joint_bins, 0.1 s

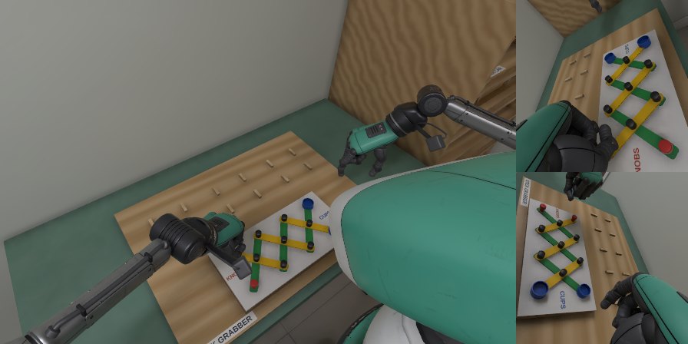R joints 134 103 -112 130 108 -69 -27, 384 -290 950, 0 0 -100, 58 81 0, 39, tips 15 9 124, 15 84 126, 7 43 74, -10 40 66, -21 39 60. L joints 127 56 -120 130 93 -39 6, 404 64 897, 0 1 -100, -42 91 1, 0, tips 35 -65 102, 21 -42 63, 6 -41 64, -10 -37 58, -22 -37 55. Torso joints 192. Base. Camera 109 220 1502, 54 -41 -73, -59 -81 2

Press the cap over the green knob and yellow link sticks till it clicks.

128 128 128 128 128 128 128 106 128 128 128 128 128 128 128 128 128 128 128 128 128 128 128 137 144 126 134 132 120 125 0 128 128 128 128 128 128 128 128 128 128 128 128 128 128 128 128 128 128 128
